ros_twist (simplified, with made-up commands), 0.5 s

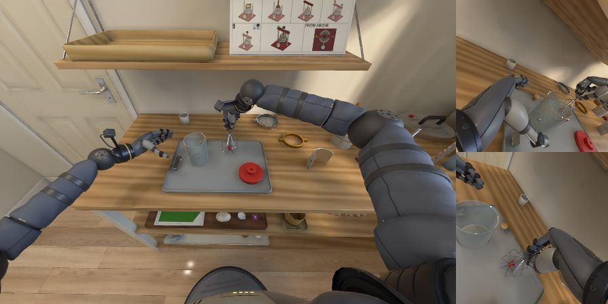R 646 -96 152, 0 0 -100, 94 35 0, 0, tips 15 39 124, 24 51 125, 6 54 126, -10 40 63, -21 39 57. L 615 157 125, 1 -94 -34, -100 -1 0, 96, tips 15 22 117, 21 -115 118, 4 -117 120, -13 -117 115, -29 -113 96. Camera 130 -12 552, 68 -10 -73, -15 -99 0

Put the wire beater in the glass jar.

right_twist: {linear: {x: -0.095, y: 0.042, z: 0.143}, angular: {x: 0.00, y: 0.00, z: 0.00}}
right_gripper: {position: 0.000}
right_thumb: {thumb_x: 0.000, thumb_y: 0.000, thumb_z: 0.000}
right_index: {index_x: 0.000, index_y: 0.000, index_z: 0.000}
right_middle: {middle_x: 0.000, middle_y: 0.000, middle_z: 0.000}
right_ring: {ring_x: 0.000, ring_y: 0.002, ring_z: -0.003}
right_little: {little_x: 0.000, little_y: 0.000, little_z: 0.000}
left_twist: {linear: {x: 0.000, y: 0.000, z: 0.000}, angular: {x: 0.00, y: 0.00, z: 0.00}}
left_gripper: {position: 0.096}
left_thumb: {thumb_x: 0.000, thumb_y: 0.000, thumb_z: 0.000}
left_index: {index_x: 0.000, index_y: 0.000, index_z: 0.000}
left_middle: {middle_x: 0.000, middle_y: 0.000, middle_z: 0.000}
left_ring: {ring_x: 0.000, ring_y: 0.000, ring_z: 0.000}
left_little: {little_x: 0.000, little_y: 0.000, little_z: 0.000}
